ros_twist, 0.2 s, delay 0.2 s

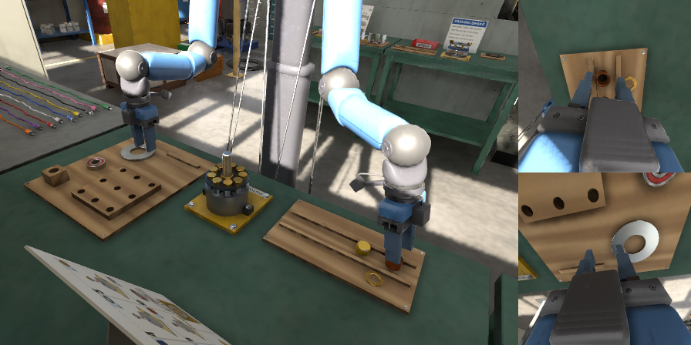R 446 -157 62, 0 1 -100, 0 -100 -1, 41. L 412 564 50, 6 25 -97, 97 -25 0, 44. Base. Camera 956 550 516, -71 -43 -55, -55 83 5

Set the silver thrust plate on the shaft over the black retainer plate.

right_twist: {linear: {x: -0.032, y: -0.181, z: -0.048}, angular: {x: 0.00, y: 0.00, z: 0.00}}
right_gripper: {position: 0.041}
left_twist: {linear: {x: 0.000, y: 0.000, z: 0.000}, angular: {x: 0.00, y: 0.00, z: 0.00}}
left_gripper: {position: 0.045}
cmd_vel: {linear: {x: 0.000, y: 0.000}, angular: {z: 0.00}}
